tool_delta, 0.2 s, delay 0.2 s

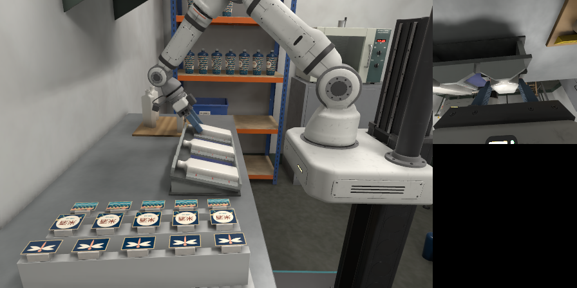R -55 305 996, 59 81 1, -1 0 100, 58. Base. Camera 383, 1 35 94, 100 -2 0

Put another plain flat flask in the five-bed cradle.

R503500503500500500490 B500500500
